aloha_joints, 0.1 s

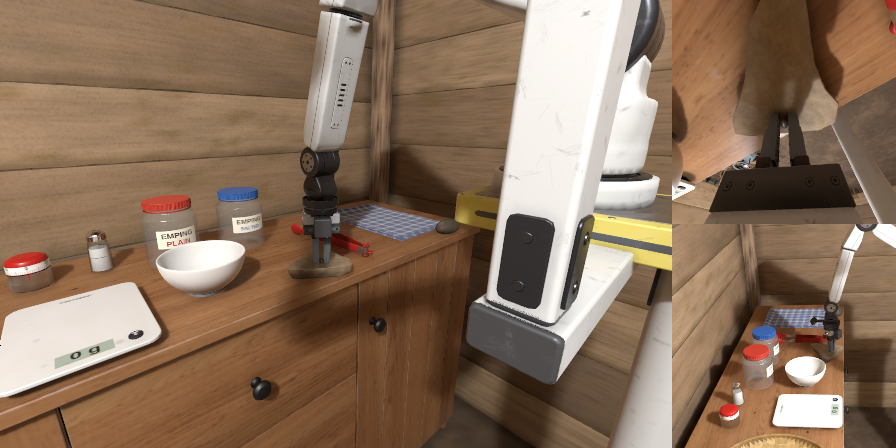R joints -3 49 114 1 17 34, 493 23 37, 0 0 -100, -52 -85 0, 10. Camera 9 393 287, 73 -62 -29, -65 -76 -1
[-0.057, 0.853, 1.997, 0.010, 0.289, 0.597, 0.14]

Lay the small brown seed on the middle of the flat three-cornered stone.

[-0.057, 0.853, 1.997, 0.011, 0.289, 0.597, 0.35]
